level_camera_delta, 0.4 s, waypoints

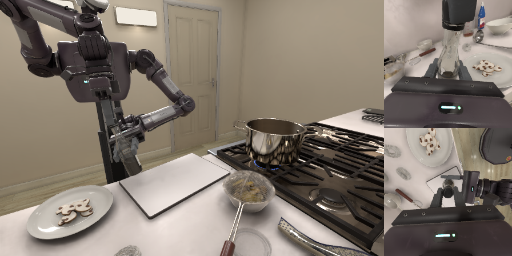R -247 158 557, 14 98 -14, -26 17 95, 26. L -208 258 531, 22 15 -96, -93 32 -16, 45. Camera 384, -1 32 95, 100 2 0

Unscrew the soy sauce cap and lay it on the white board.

R499499501466404508474 L500499499501500501490
